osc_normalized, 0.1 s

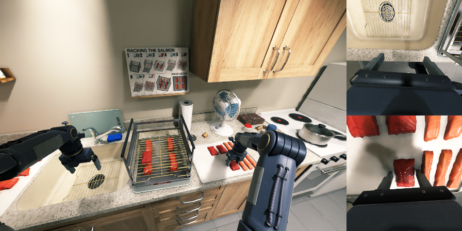R 492 -478 196, 0 0 -100, 9 -100 0, 64. L 462 369 358, 0 0 -100, 0 -100 0, 110. Base. Head -8 32. Camera 61 -12 888, 84 -12 -53, -14 -99 0

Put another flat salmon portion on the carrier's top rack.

[0.000, 0.000, 0.000, 0.000, 0.000, 0.000, -0.08, 0.000, 0.000, 0.000, 0.000, 0.000, 0.000, -1.00, 0.000, 0.000, 0.000, 0.000, 0.000]
